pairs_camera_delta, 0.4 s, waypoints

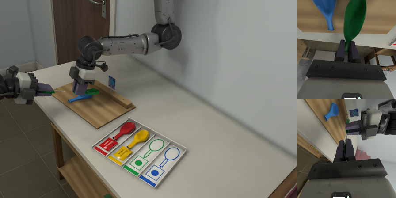R -359 -32 957, 73 4 68, 38 -86 -35, 6. L -266 -32 1029, -33 86 39, 60 51 -61, 13. Base. Camera 1470, 11 -82 -56

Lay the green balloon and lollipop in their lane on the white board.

R: position x=+20 y=+1 z=+18 grip=-6 | L: position x=-5 y=-2 z=+3 rotation rx=-2.7 ry=+0.7 rz=+3.4 grip=-13
